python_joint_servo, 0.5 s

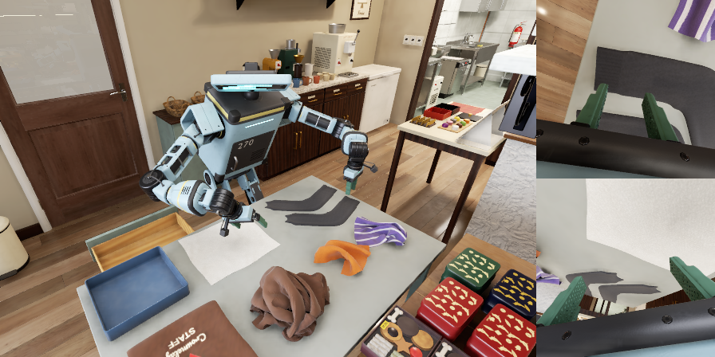R joints 65 62 -40 101 102 -81 82, 470 -303 899, -1 58 -81, -83 -46 -32, 110. L joints 94 35 -69 86 73 -97 57, 561 220 889, 0 0 -100, 19 -98 0, 46. Torso joints 425. Base. Camera 1190 -839 1649, -65 56 -51, 65 76 0
right.servo_j([1.126, 1.089, -0.694, 1.755, 1.777, -1.412, 1.438])
right.gripper.move(0.110)
left.servo_j([1.636, 0.619, -1.196, 1.506, 1.268, -1.700, 1.001])
left.gripper.move(0.046)
torso.move(0.425)
base.move(0.000, 0.000, 0.000)

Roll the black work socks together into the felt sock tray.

right.servo_j([1.466, 0.795, -1.081, 1.719, 1.700, -1.417, 1.656])
left.servo_j([1.637, 0.620, -1.195, 1.508, 1.269, -1.701, 1.002])
